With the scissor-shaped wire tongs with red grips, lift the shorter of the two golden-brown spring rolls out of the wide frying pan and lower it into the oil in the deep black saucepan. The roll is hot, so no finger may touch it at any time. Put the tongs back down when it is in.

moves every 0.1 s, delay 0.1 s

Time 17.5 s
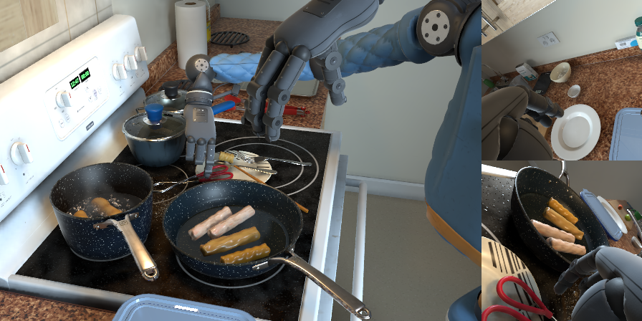C531 R476655508487599497512498401031t517515624i527580625m506544575r487541566e551605542 L514561383500600500585500553096t517513622i529394623m506393625r482393621e598531351

R511500503501499497500t500507500i499494500
R511500503501500497500t500508500i499493500
R510499503501500497500t501508498i499488497m500500499r500500499
R510499503501499497500t500501500i500497500m500500501r500500501
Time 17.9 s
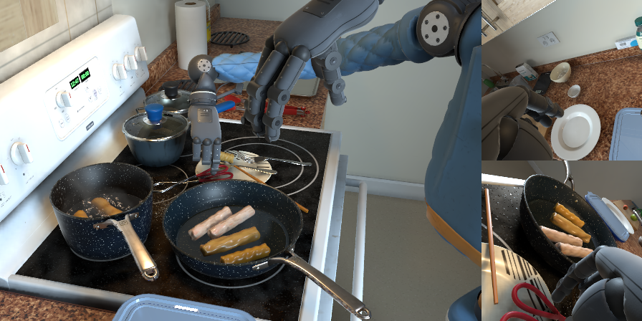C531 R481656510493600498512499401014t517525624i525567625m506544575r487541566e552604543 L514561383500600500585500553096t517513622i529394623m506393625r482393621e598531351

R510499503501499497500t500503499i500496499m500500501r500499500
R511500503501500497500t500511497i499490496m500500498r500500498
R510500503501500497500t499500500i500503500m500500499r500500501
R507499502t500497501r500500501
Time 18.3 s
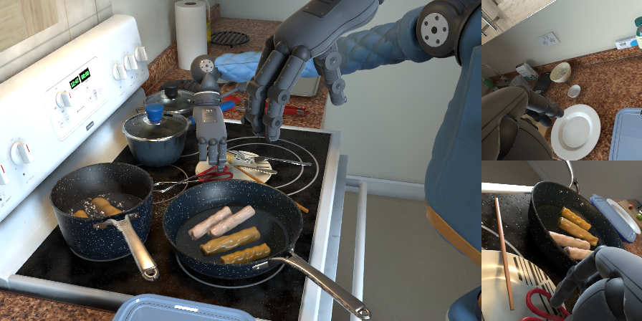C531 R485657511498600500513500401002t517532622i524558623m506544575r487540566e553603545 L514561383500600500585500553096t517513622i529394623m506393625r482393621e598531351

Rm500500501
R502498499
hold
hold
